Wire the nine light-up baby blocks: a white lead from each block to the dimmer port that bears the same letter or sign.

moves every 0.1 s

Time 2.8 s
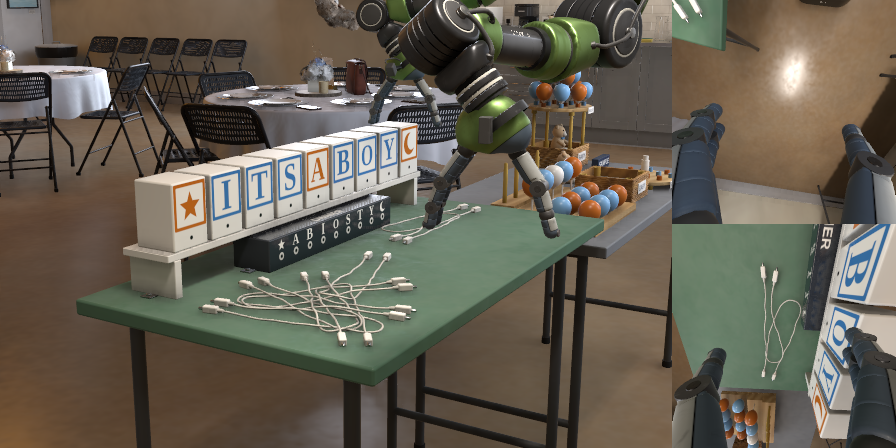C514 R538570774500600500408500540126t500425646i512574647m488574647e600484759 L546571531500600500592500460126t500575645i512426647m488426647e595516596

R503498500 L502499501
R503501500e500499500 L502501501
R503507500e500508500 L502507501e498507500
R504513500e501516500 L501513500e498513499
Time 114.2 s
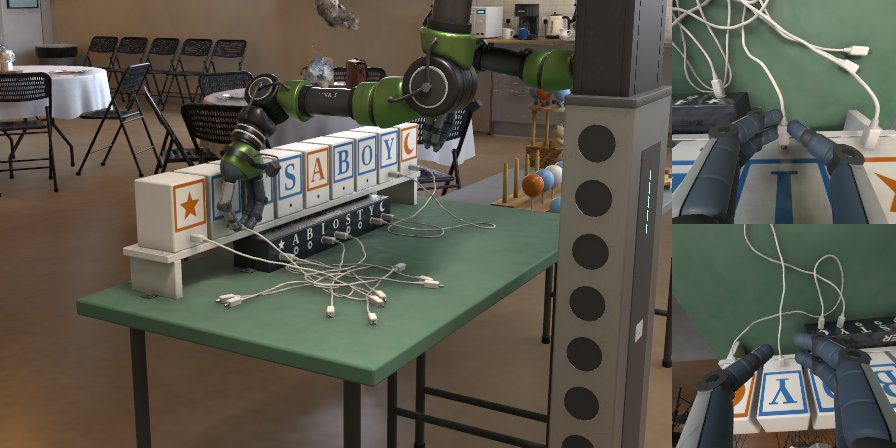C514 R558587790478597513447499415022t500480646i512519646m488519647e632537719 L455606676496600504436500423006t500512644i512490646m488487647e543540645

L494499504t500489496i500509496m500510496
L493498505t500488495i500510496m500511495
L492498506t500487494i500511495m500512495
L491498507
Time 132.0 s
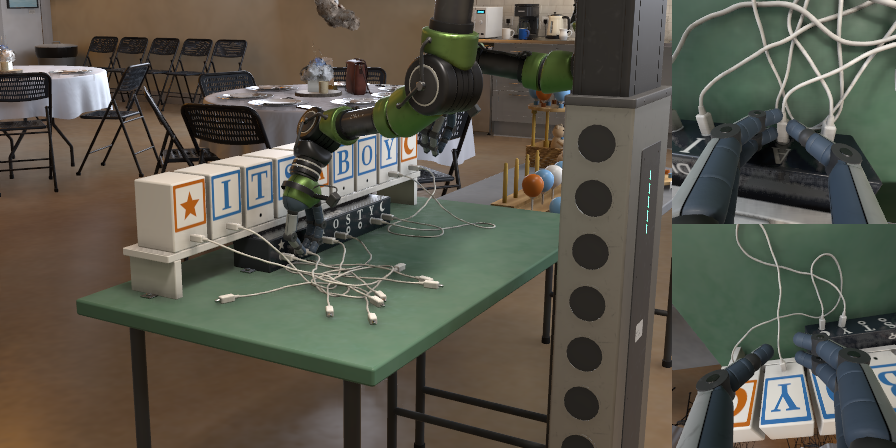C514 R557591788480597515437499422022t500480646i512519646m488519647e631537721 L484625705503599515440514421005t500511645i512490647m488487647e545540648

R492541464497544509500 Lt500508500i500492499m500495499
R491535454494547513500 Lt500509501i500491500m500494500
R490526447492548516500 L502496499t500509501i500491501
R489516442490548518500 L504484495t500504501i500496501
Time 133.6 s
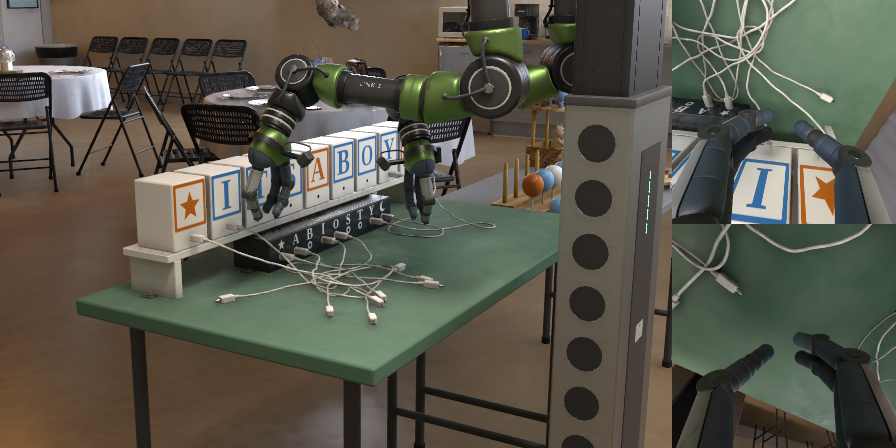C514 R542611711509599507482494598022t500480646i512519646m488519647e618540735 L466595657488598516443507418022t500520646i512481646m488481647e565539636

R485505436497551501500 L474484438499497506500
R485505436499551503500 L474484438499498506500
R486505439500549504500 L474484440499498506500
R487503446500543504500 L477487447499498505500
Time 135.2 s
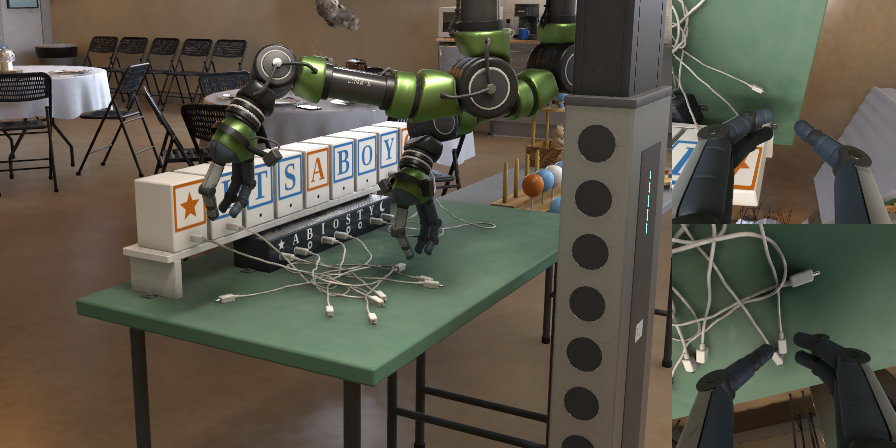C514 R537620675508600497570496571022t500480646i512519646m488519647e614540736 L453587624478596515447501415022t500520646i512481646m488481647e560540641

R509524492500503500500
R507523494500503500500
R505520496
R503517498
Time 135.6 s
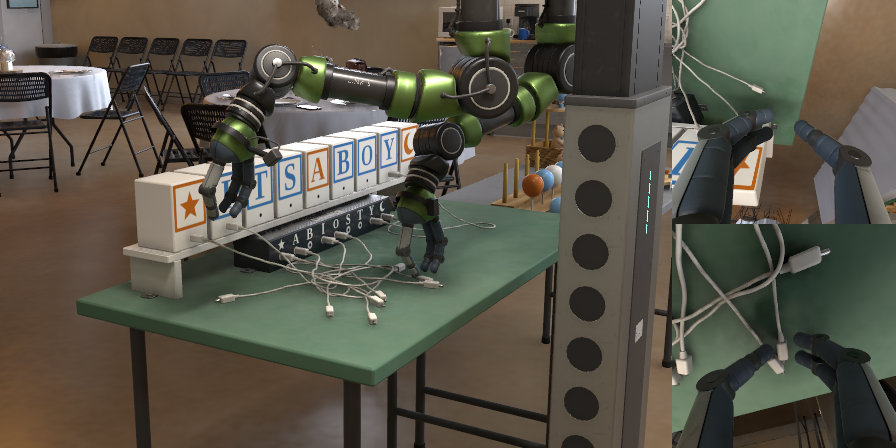C514 R539627673508600497572496569022t500480646i512519646m488519647e613540735 L453587624478596515447501415022t500520646i512481646m488481647e560540641

R501513498
R500509498
R500505498
hold
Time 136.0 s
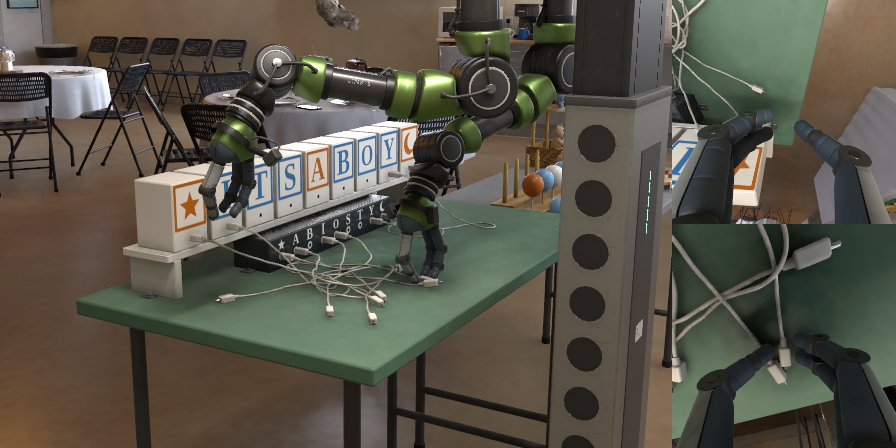C514 R539630672508600496573497569020t500482645i512519646m488519647e611540734 L453587624478596515447501415022t500520646i512481646m488481647e560540641

hold
Rt500502501i500497500m500496500
Rt500503501i500496500m500495500
Rt500504501i500496500m500495500
Rt500505500i500496500m500495500
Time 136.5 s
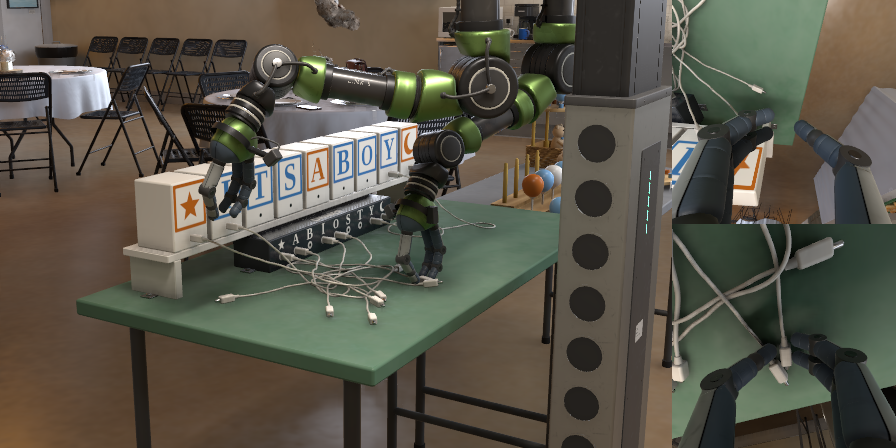C514 R539630672508600496573497569014t500484646i512515646m488515647e611540734 L453587624478596515447501415022t500520646i512481646m488481647e560540641

Rt500505500i500496500m500495500
Rt500505500i500496500m500495500
Rt500499500i500496500m500500499
Rt500499499i500495500m500500499
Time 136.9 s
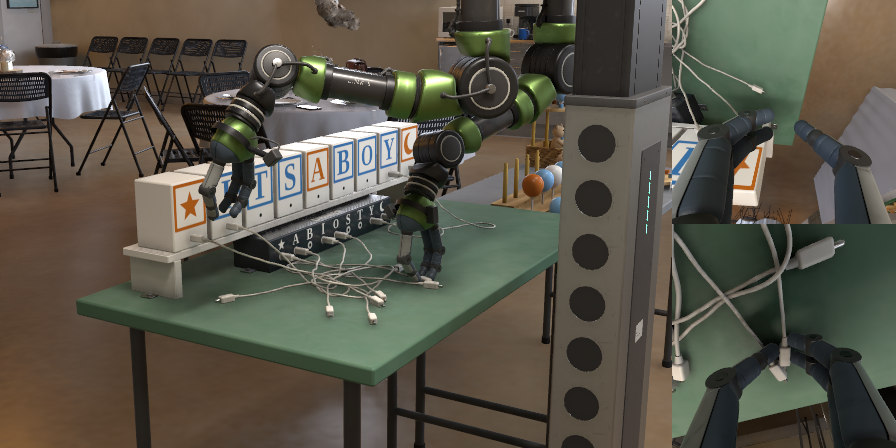C514 R539630672508600496573497569009t500487646i512512647m488513647e611540734 L453587624478596515447501415022t500520646i512481646m488481647e560540641

Rt500504498i500498499m500496498
Rt500511496i500495497m500490497
Rt500517494i500491496m500486496
Rt500517493i500489496m500486495
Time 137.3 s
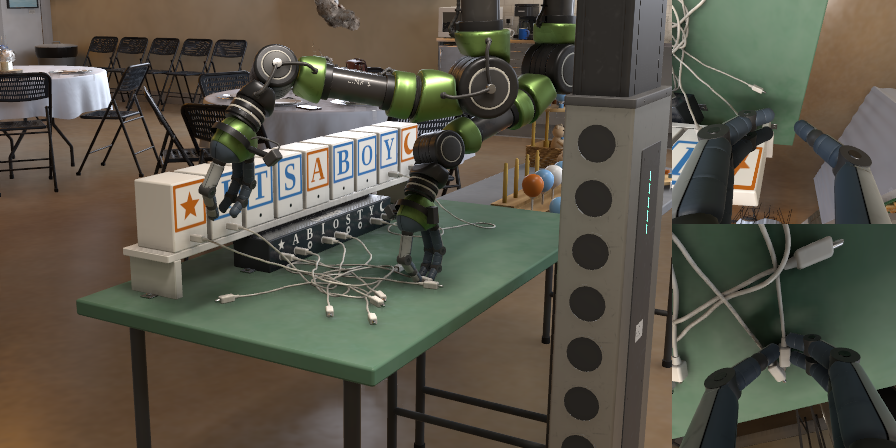C514 R539630672508600496573497569006t500488645i512511646m488512647e611540734 L453587624478596515447501415022t500520646i512481646m488481647e560540641

R502499501
R502490501499500500500i500489495
R502477501499500501500
R501464501497500502500
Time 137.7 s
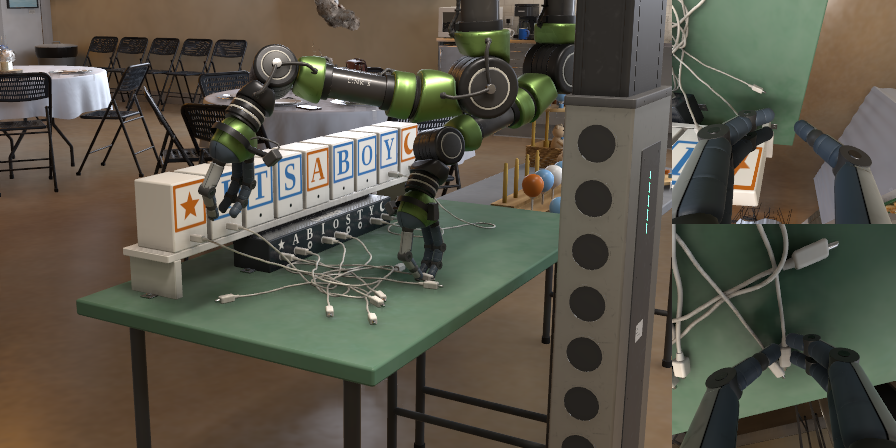C514 R539627672508600496573497569005t500489645i512510646m488513647e612540735 L453587624478596515447501415022t500520646i512481646m488481647e560540641

R501459501496500502500
R502470501
R501484500498500501500
hold
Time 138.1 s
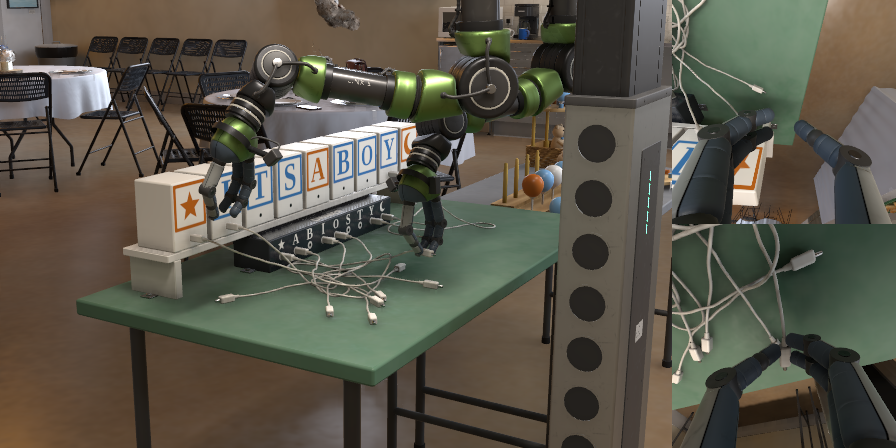C514 R539617672506599492573501569005t500489645i512510646m488513647e617540738 L453587624478596515447501415022t500520646i512481646m488481647e560540641

hold
hold
R503499511501485499500
R504499523502469499500
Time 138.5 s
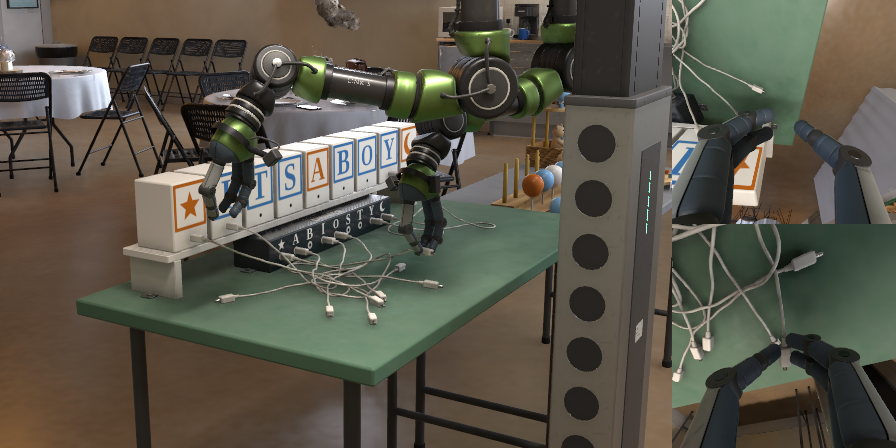C514 R539616673507599492570501572005t500489645i512510646m488513647e617540738 L453587624478596515447501415022t500520646i512481646m488481647e560540641

R505498531502456499500
R505498534501450500500
R504497535501447500500
R503497536501446500500
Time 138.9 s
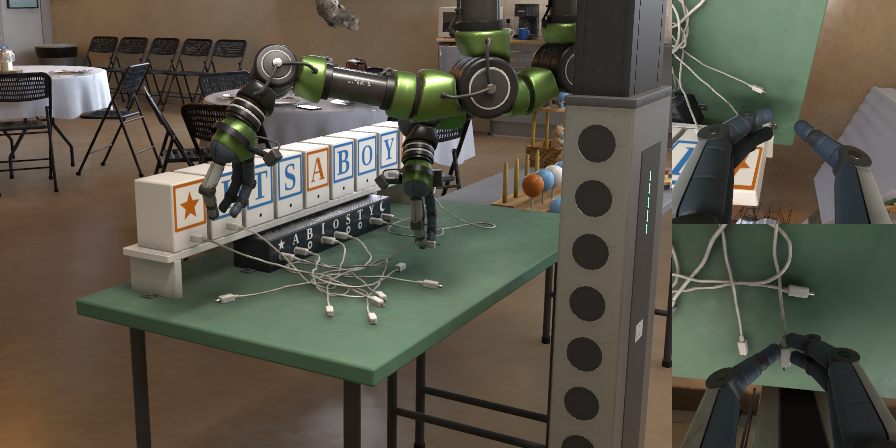C514 R541616685510600499521498598005t500489645i512510646m488513647e616540736 L453587624478596515447501415022t500520646i512481646m488481647e560540641

R500498537502446501500
R496499537503446501500
R489500534503446501500
R482501531503446501500
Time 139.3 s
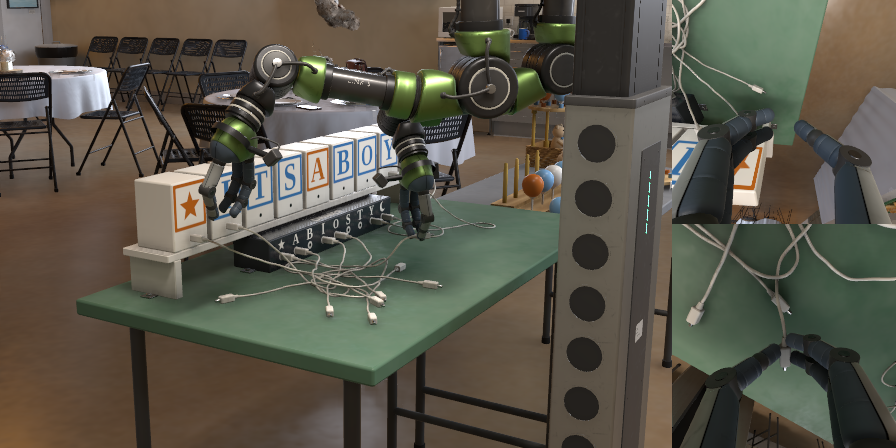C514 R539616697506600507458496591005t500489645i512510646m488513647e609540733 L453587624478596515447501415022t500520646i512481646m488481647e560540641

R477502526505447503500
R473502522507448505500
R471503518508449507500
R470503515508449507500
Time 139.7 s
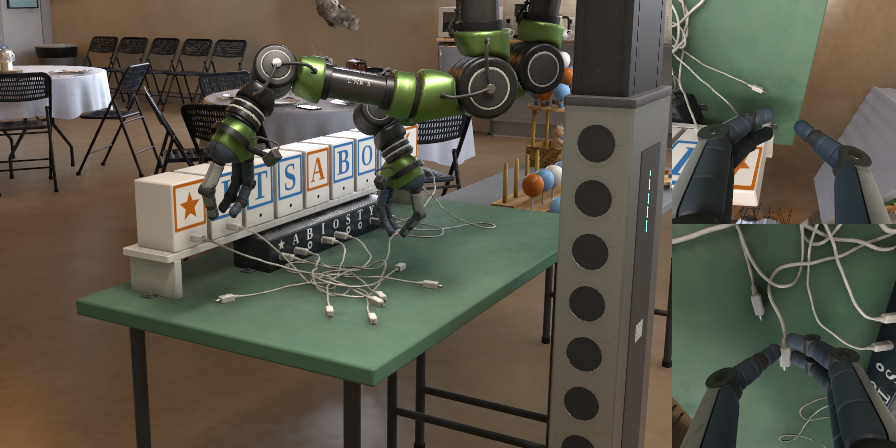C514 R529617706494599513413488548005t500489645i512510646m488513647e598539730 L452587624478596515447501415022t500520646i512481646m488481647e560540641

R469503513507448505500
R467504512506448502500 L502499500
R466505510503448499500
R465506507499448496500
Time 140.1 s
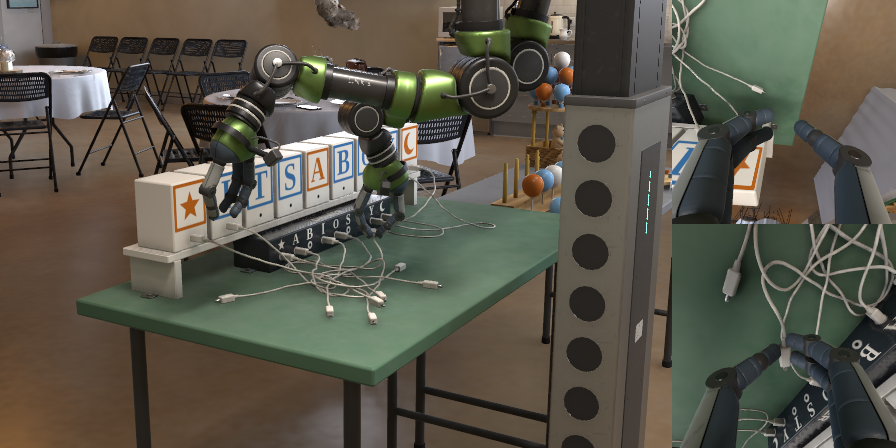C514 R517618710481598511402483487005t500489645i512510646m488513647e589537727 L453587624478596515447501415022t500520646i512481646m488481647e560540641

R465506505497448494500
R466507504496448494500
R467509505497449496500
R468511507498452498500
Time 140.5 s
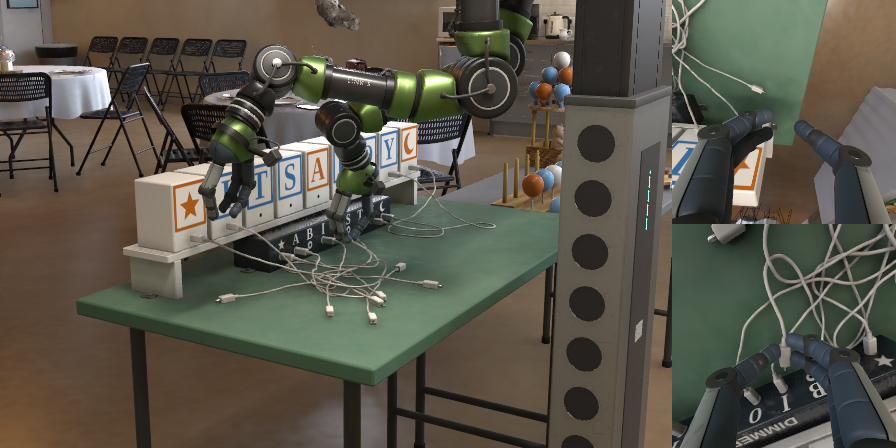C514 R504621711486599496427487432005t500489645i512510646m488513647e577533724 L453587624478596515447501415022t500520646i512481646m488481647e560540641

R472512509499465500500
R477511510499481501500
R486507508500493501500
hold
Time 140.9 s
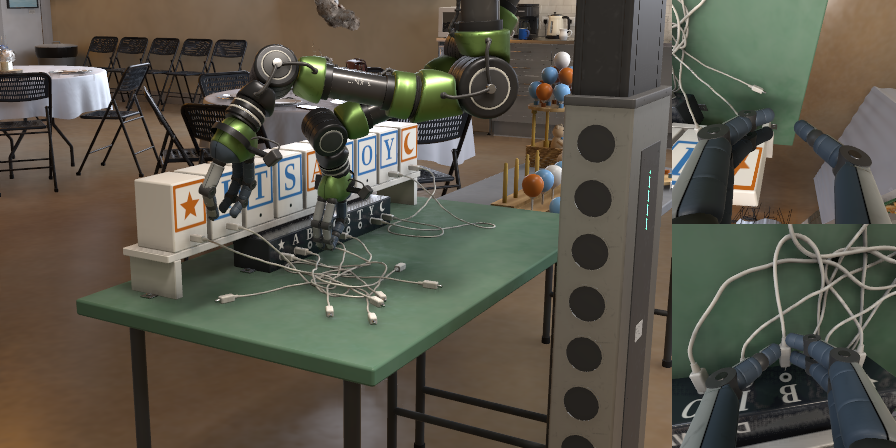C514 R495625713488599491452486414005t500489645i512510646m488513647e568529723 L453587624478596515447501415022t500520646i512481646m488481647e560540641

hold
R501500500
hold
hold
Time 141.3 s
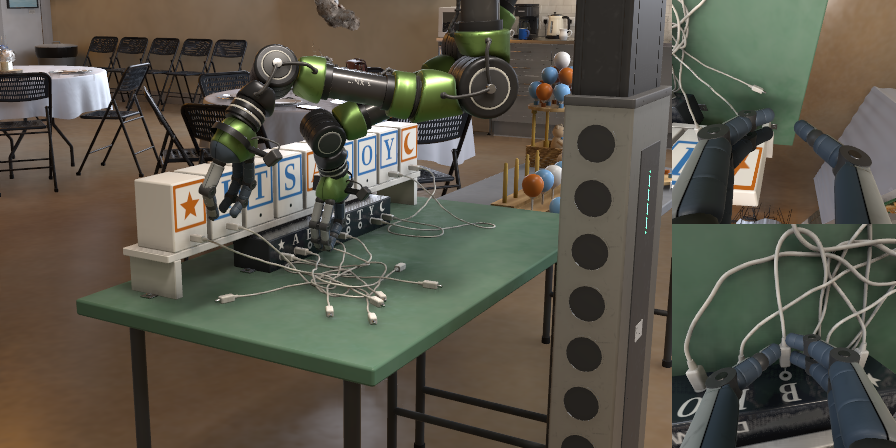C514 R495626714488599491452487413005t500489645i512510646m488513647e568529722 L453587624478596515447501415022t500520646i512481646m488481647e560540641

hold
R500499501
R498499502
R496499503
R496499504
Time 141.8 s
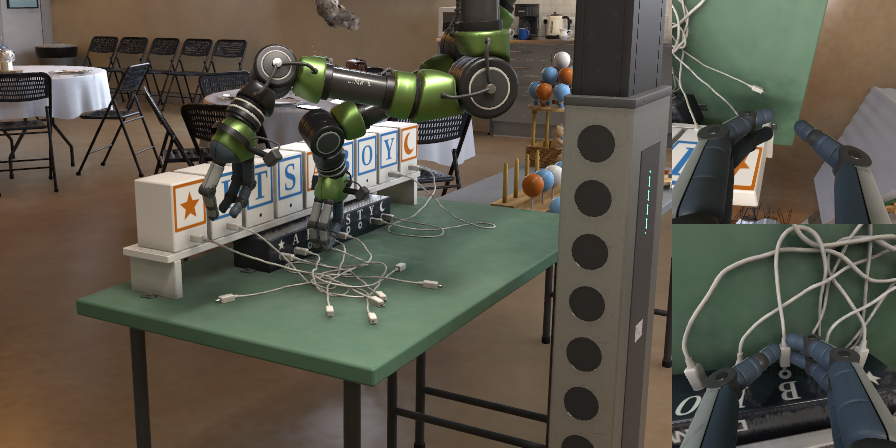C514 R494626714488599491452486413005t500489645i512510646m488513647e567528722 L453587624478596515447501415022t500520646i512481646m488481647e560540641

R496499504
R496499505
R495499505
R494499505
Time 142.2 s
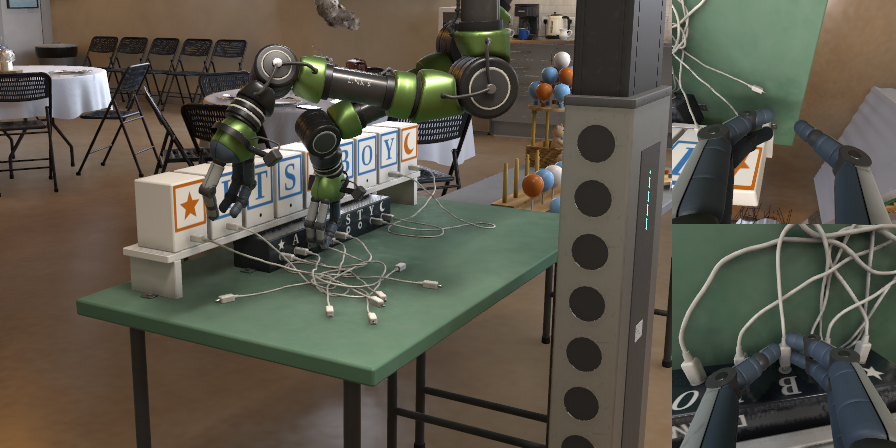C514 R492626715488599491452487413005t500489645i512510646m488513647e565527723 L453587624478596515447501415022t500520646i512481646m488481647e560540641

R493498505
R492498506
R491499507
R490499508
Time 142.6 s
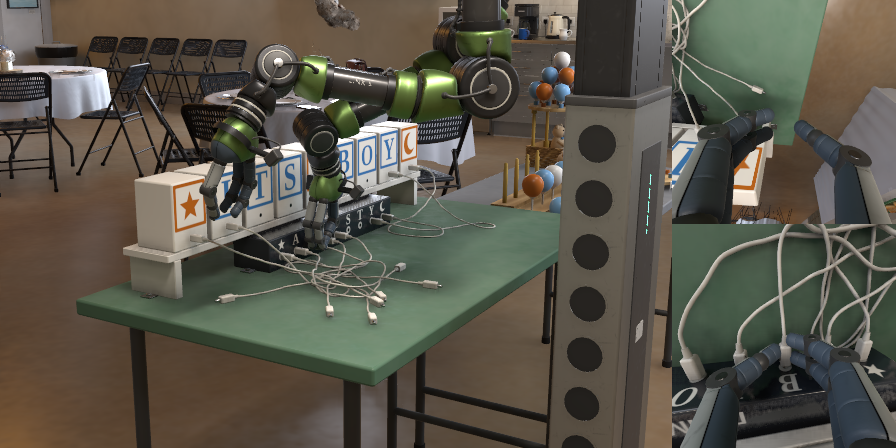C514 R492626716489599491452487413005t500489645i512511646m488513647e562526723 L453587624478596515447501415022t500520646i512481646m488481647e560540641

R488498508
R489499508
R500500501500500500500
R500499500500500501500
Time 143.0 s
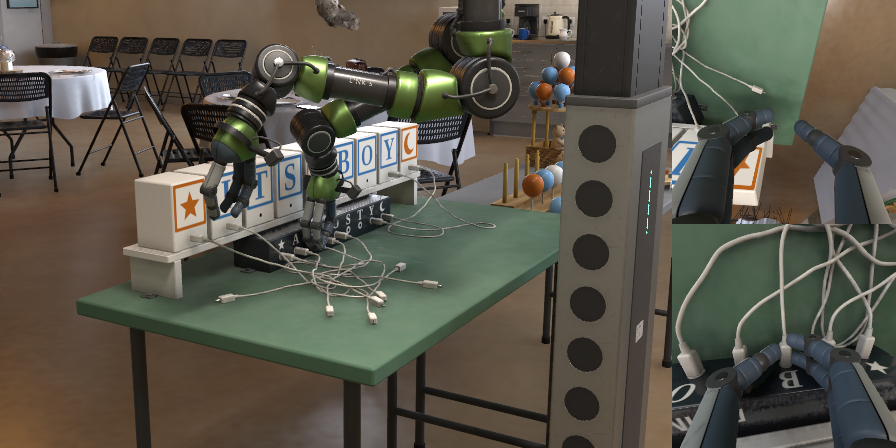C514 R491626716489599491452487413005t500489645i512511646m488513647e561525723 L453587624478596515447501415022t500520646i512481646m488481647e560540641

hold
hold
hold
hold
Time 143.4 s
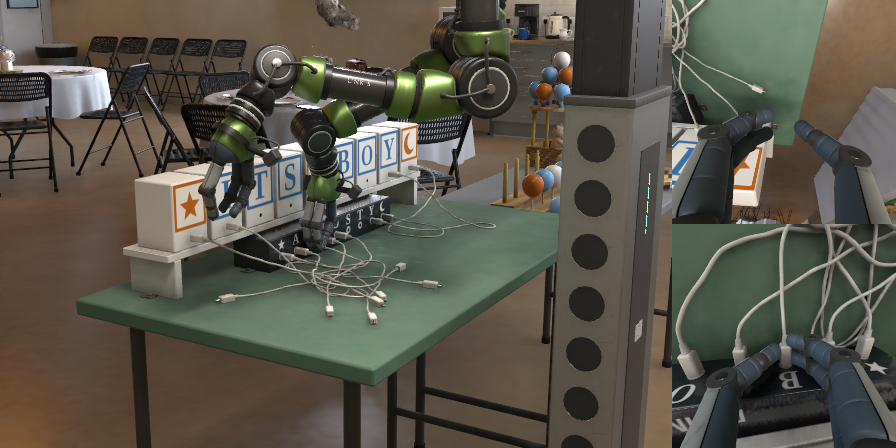C514 R491626716489599491452487413005t500489645i512511646m488513647e562526723 L453587624478596515447501415022t500520646i512481646m488481647e560540641

R499498501
R500498500500501501500
hold
hold
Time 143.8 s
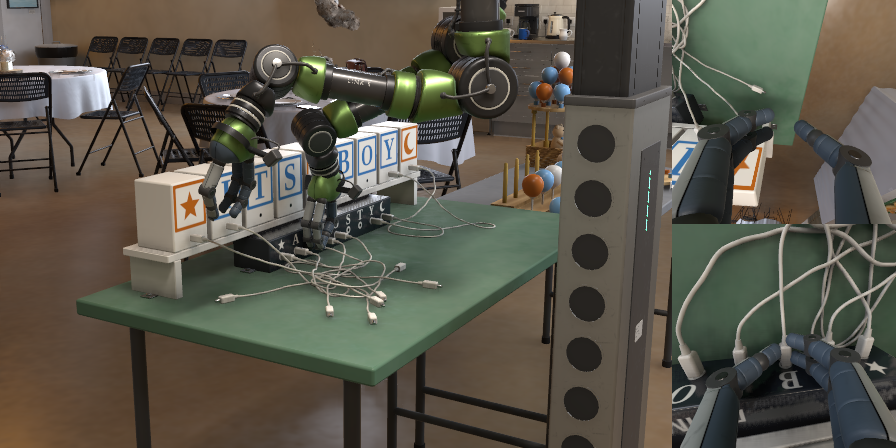C514 R491626716489599491452487413005t500489645i512511646m488513647e562526723 L453587624478596515447501415022t500520646i512481646m488481647e560540641

R501498500500500501500
hold
hold
hold
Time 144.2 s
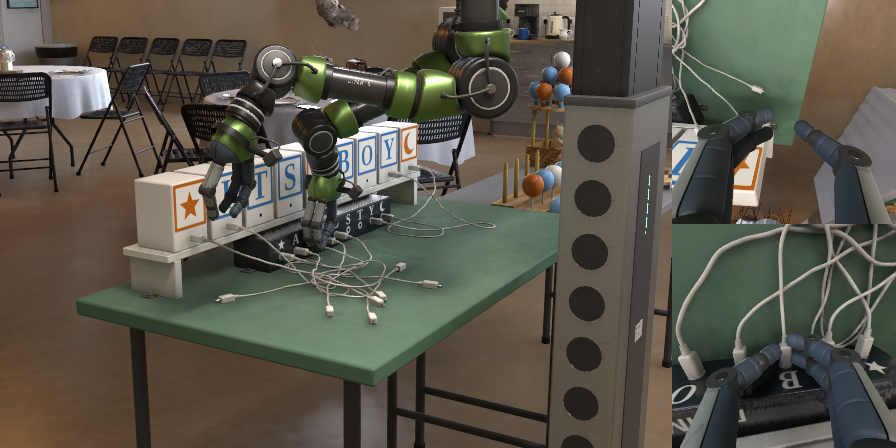C514 R491626716488599491452486413005t500489645i512511646m488513647e563526723 L453587624478596515447501415022t500520646i512481646m488481647e560540641

L501511504499490498500
Rt500509495i500494497m500490495 L501524508499479495500
Rt500499499i500502499m500499498 L501537512499468493500
Rt500492501i500507501m500505499 L501544514500462491500
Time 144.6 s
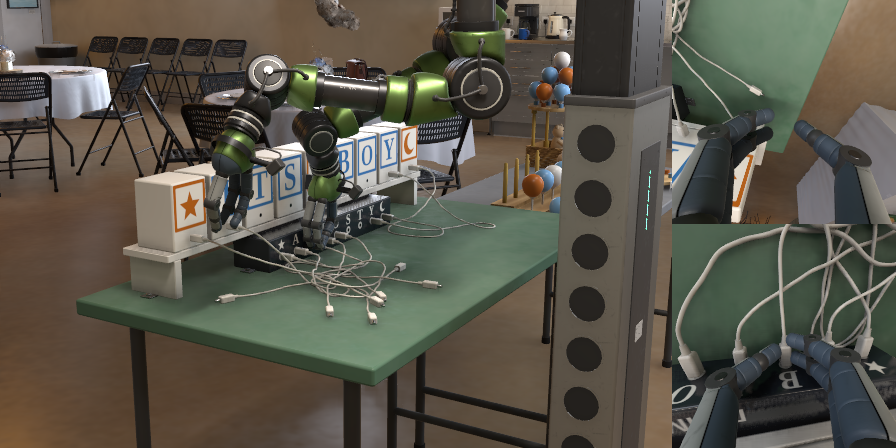C514 R491626716488599491452486413007t500488644i512511646m488514647e563526723 L453594626480597510465503406022t500520646i512481646m488481647e556540641

Rt500491501i500508501m500506499 L501548515501459491500
R502496500t500492501i500508501 L501548515502459491500
R506485499t500496500i500504500m500503500 L501541513502464492500
R511471501t500499500i500501500 L501532510502471494500
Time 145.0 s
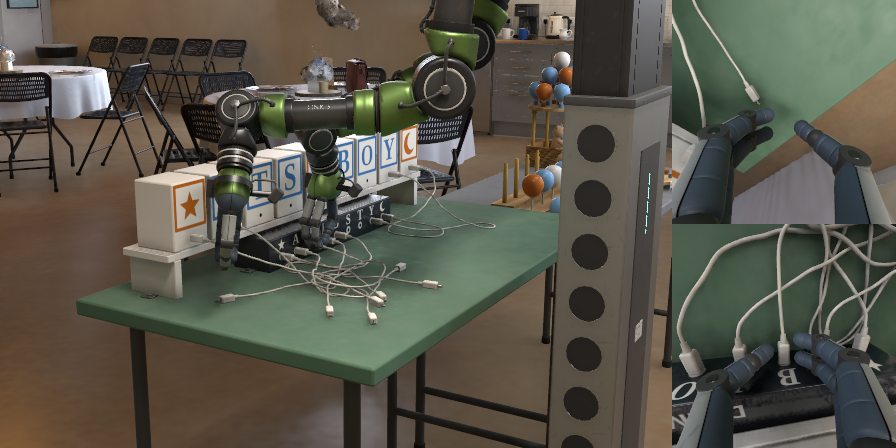C514 R491624716488599491452486413022t500479645i512519646m488519646e565527723 L453611631488599505513506401022t500520646i512481646m488481647e543540641

R524467514502501501500t500501500 L502519506502482496500
R536470530503501501500
R545476543504501502500
R547480548504501502500
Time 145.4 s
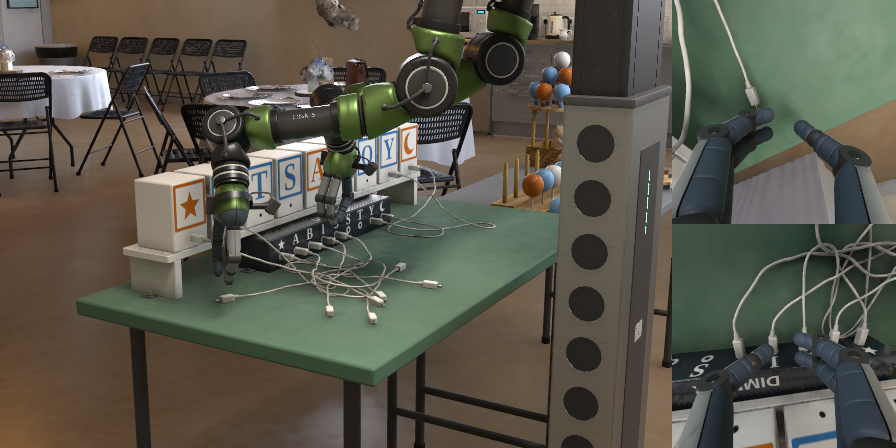C514 R500613724486599494452488413022t500480645i512519646m488519646e582535728 L453616632490599505528507404022t500520646i512481646m488481647e537539641

R547482550504501501500
R546483550504502501500
R546483550504502501500
R547484550504501502500
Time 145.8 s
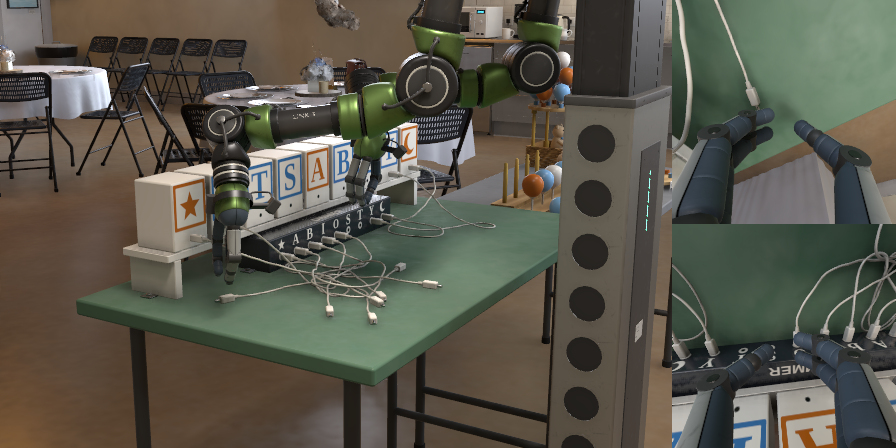C514 R515607742484599498450490414021t500480645i512519646m488519646e601540733 L453616632490599505528507404022t500520646i512481646m488481647e537539641

R547483550504501502500
R547483550505501502500
R546482549505502501500
R546482549505502501500
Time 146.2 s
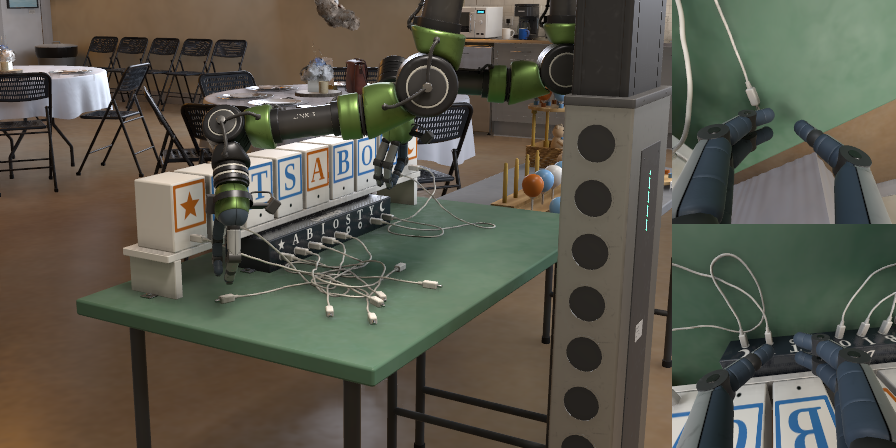C514 R531601760482598502449493414021t500480645i512519646m488519646e617540733 L453616632490599505528507404022t500520646i512481646m488481647e537539641

R546481549504501501500
R546481549505501502500
R546481548505501501500
R546481548505502501500
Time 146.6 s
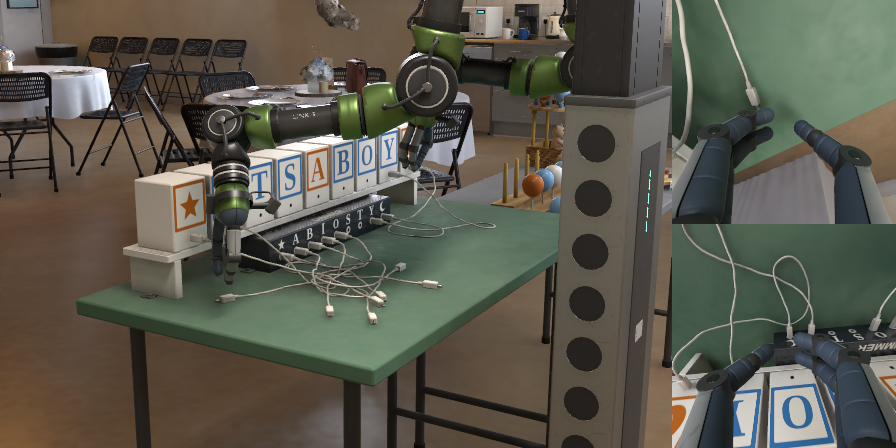C514 R546595778480598507448496414021t500480645i512519646m488519646e628538727 L453616633490599505528507404022t500520646i512481646m488481647e537539641

R545482548505502501500
R544482547505502501500
R538484542504501501500
R531487533503501501500
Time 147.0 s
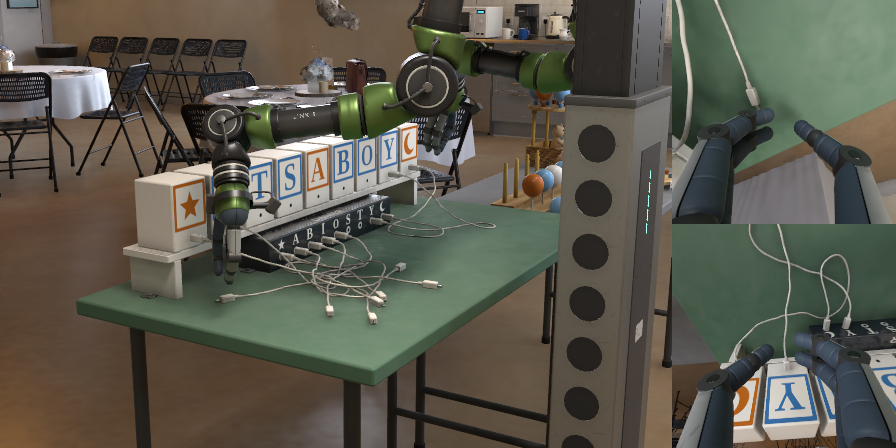C514 R560588795479597512447499415021t500480645i512519646m488519646e629537718 L453616633490599505528507404022t500520646i512481646m488481647e537539641

R519493521
hold
R503499503501500500500
L501499500
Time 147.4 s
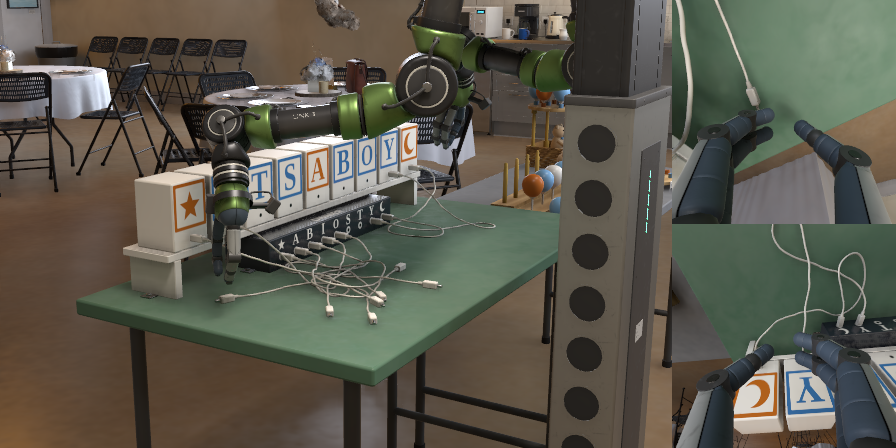C514 R564587801478597513447500415021t500480645i512519646m488519646e627537716 L453616633490599505528507404022t500520646i512481646m488481647e537539641

hold
L501501500t500502500i500498500m500499500
L502507501
L504515503500499500500i500499500
L506521506m500499500
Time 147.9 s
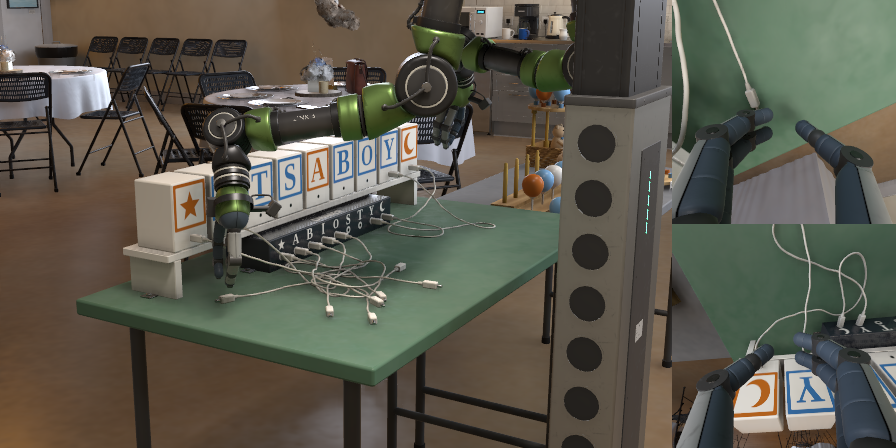C514 R564587801478597514447500415021t500480645i512519646m488519646e627537716 L453618633490599505528507404024t500522646i512480647m488480647e537539641

L506524511
L504518518
L500511525
L498504526
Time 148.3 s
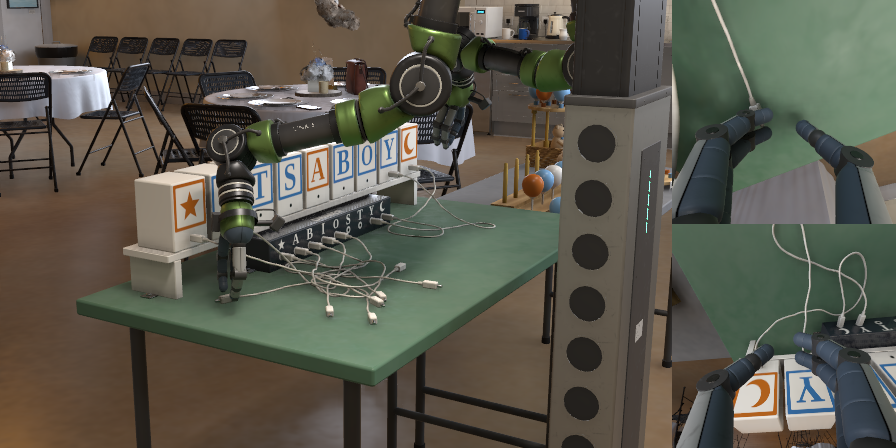C514 R564587801478597514447500416021t500480645i512519646m488519646e627537716 L454625639490599504529507405025t500522646i512480647m488480647e535539643

L498502525
L498500521
L499501516
L499503510
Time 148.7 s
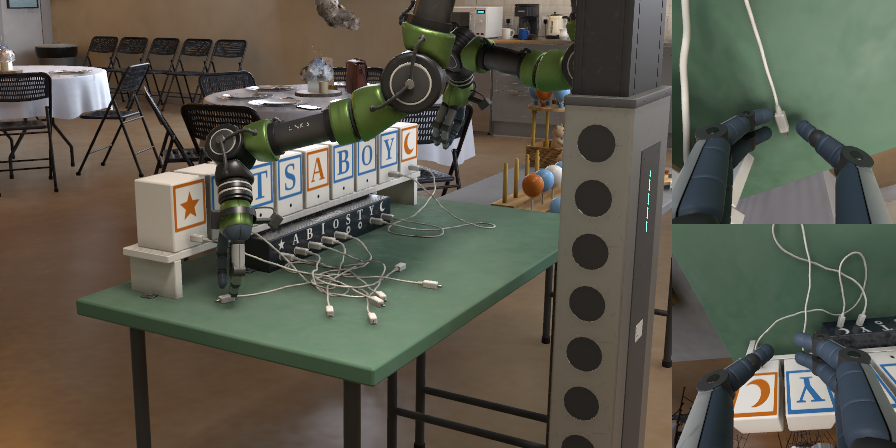C514 R564587801478597514447500415021t500480645i512519646m488519646e627537716 L453626646490599504529507405025t500522646i512480647m488480647e532538644

L500507504
L501509501
L501510500
L501508500
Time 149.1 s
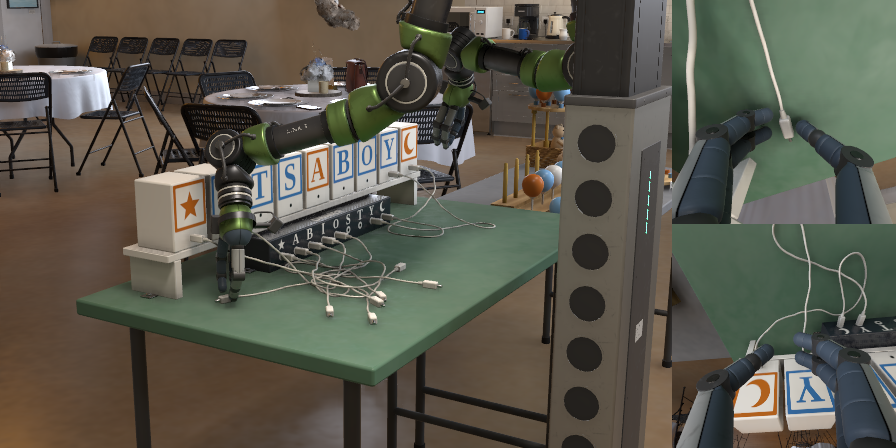C514 R564587801478597514447500415021t500480645i512519646m488519646e627537716 L453629647490599505529507405025t500522646i512480647m488480647e530538645

L501506500
hold
hold
hold
Lt500495500i500505500m500505500
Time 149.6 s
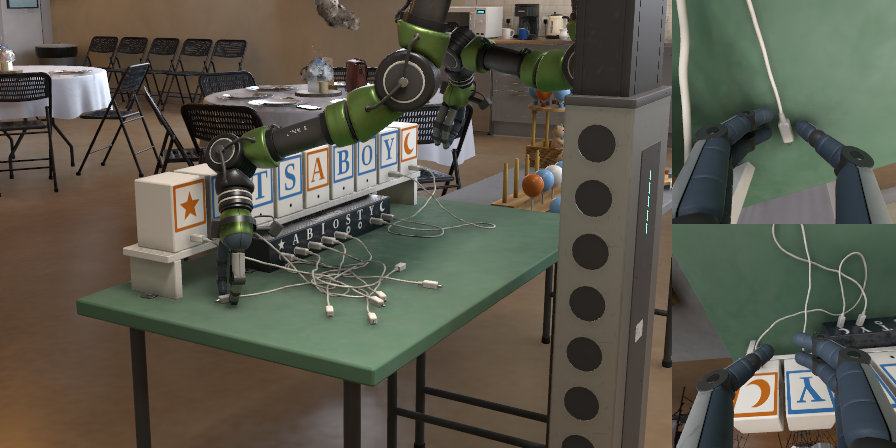C514 R565587801478597514447500416021t500480645i512519646m488519646e627537716 L453630647490599504529507405025t500522645i512480647m488480647e530537645

hold
Li500505500m500505500
L500501500t500496500i500505500m500505500
Lt500496500i500505500m500505500
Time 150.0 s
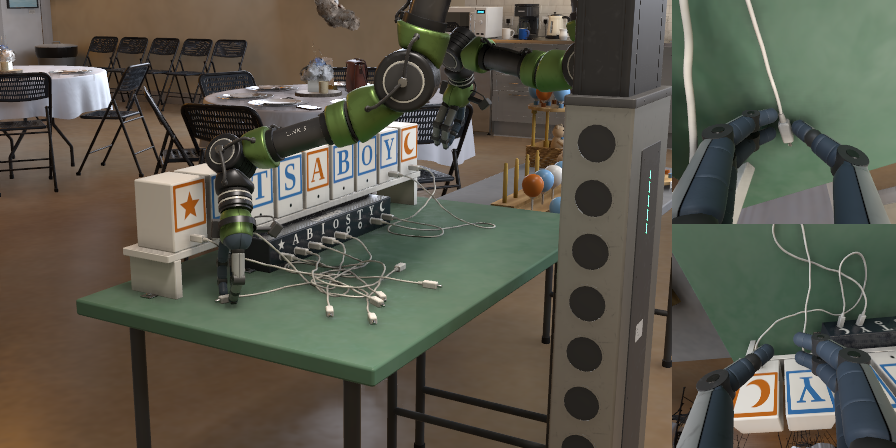C514 R564587801478597514447500416021t500480645i512519646m488519646e627537717 L453630647491599504529507405015t500517645i512485647m488485647e530537645

Lt500496500i500505500m500505500
Lt500496501i500505500m500505500
Lt500501501i500501500m500506500
L501501500t500495498i500505498m500505498
